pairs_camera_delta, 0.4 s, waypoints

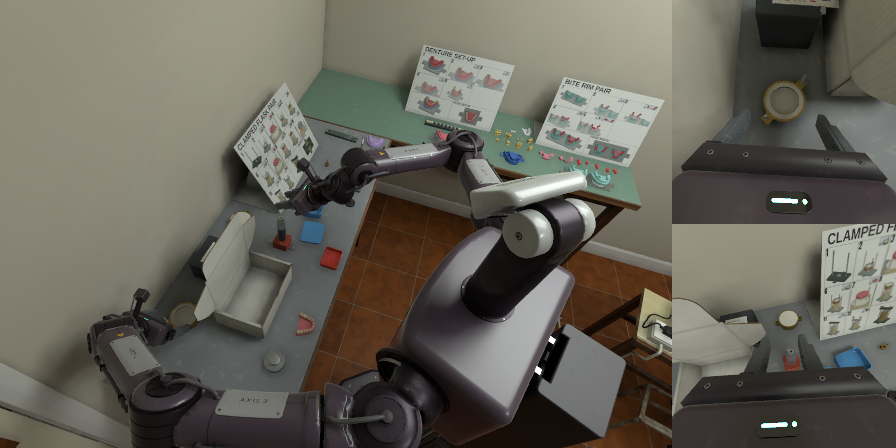R -148 -69 1046, -74 9 67, 45 -68 59, 39. L -450 261 978, 15 10 98, 93 33 -17, 95. Base. Camera 1039, 8 -62 -78

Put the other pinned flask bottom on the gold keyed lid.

R: position x=+0 y=+0 z=+0 | L: position x=+10 y=+6 z=+69 rotation rx=+0.0 ry=+0.1 rz=+0.3 | base forward=+0 left=+0 turn_left=+0.0
